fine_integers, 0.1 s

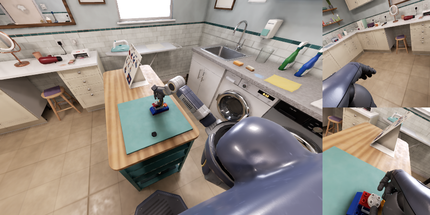R 567 -315 98, 6 24 -97, 98 -18 2, 21, tips 16 22 106, 17 72 108, 7 44 74, -10 42 65, -22 40 59. L 234 389 245, 35 -17 -92, -79 -58 -19, 96, tips 15 12 123, 21 -106 124, 4 -106 125, -13 -107 122, -28 -104 102. Base. Head -33 45. Camera 100 -45 591, 59 -39 -71, -55 -84 0
56705,-31462,9840,-22887,-19134,-3021,2145,1639,2162,10630,1659,7223,10765,669,4390,7395,-972,4158,6450,-2153,3979,5863,23379,38935,24550,-27126,14348,-6243,9600,1501,1196,12309,2110,-10563,12424,399,-10617,12531,-1257,-10691,12154,-2816,-10435,10223,0,0,0,-5796,7908

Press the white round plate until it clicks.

56676,-31501,9763,-22889,-19133,-3021,620,1739,3362,10630,1759,6023,10765,670,4392,7408,-973,4052,6591,-2154,3879,5950,23381,38933,24547,-27126,14346,-6258,9600,1500,1195,12309,2110,-10562,12425,399,-10616,12531,-1257,-10691,12154,-2816,-10435,10224,3,2,2,-5792,7907
